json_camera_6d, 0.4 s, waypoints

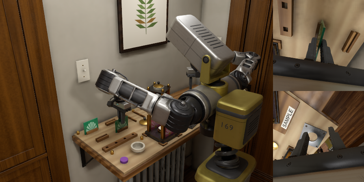R 347 -20 1420, 2 93 38, 100 -2 -1, 48. L -80 160 1301, 2 93 37, -68 -26 69, 11. Base. Camera 702, -2 -93 -37
{"right": {"position": [0.347, -0.020, 1.420], "rotation": [-0.002, -0.377, 0.926, 1.000, -0.021, -0.006], "gripper": 0.048}, "left": {"position": [-0.080, 0.160, 1.301], "rotation": [-0.736, 0.267, -0.623, -0.677, -0.264, 0.687], "gripper": 0.011}, "base": [0.000, 0.000, 0.000]}

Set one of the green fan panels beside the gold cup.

{"right": {"position": [0.347, -0.020, 1.420], "rotation": [-0.002, -0.377, 0.926, 1.000, -0.020, -0.006], "gripper": 0.048}, "left": {"position": [-0.080, 0.160, 1.301], "rotation": [-0.736, 0.267, -0.623, -0.677, -0.265, 0.687], "gripper": 0.000}, "base": [0.000, 0.000, 0.000]}
